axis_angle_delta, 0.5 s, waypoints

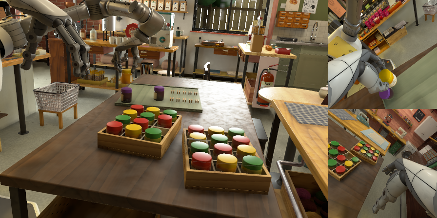R 616 -292 254, 0 0 -100, 100 0 0, 104, tips 9 -10 133, 25 112 135, 6 113 135, -11 113 131. L 554 331 136, 0 0 -100, 100 4 0, 36, tips 14 -22 134, 26 -75 136, 6 -74 135, -11 -45 63. Base. Camera 938 -800 365, -17 93 -32, 98 20 6

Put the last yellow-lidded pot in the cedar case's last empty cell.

right position: 0.0 0.0 0.0; thumb: 0.0 0.0 0.0; index: 0.0 0.0 0.0; ring: 0.0 0.0 0.0
left position: 3.0 -5.0 0.5; rotation: -0.01 0.02 1.00 22.8; gripper: 2.2; thumb: 0.1 -1.8 -0.4; index: -0.2 1.0 -0.3; middle: 0.0 0.8 -0.2; ring: 0.0 -0.1 -0.2
base: 0.0 0.0 0.0
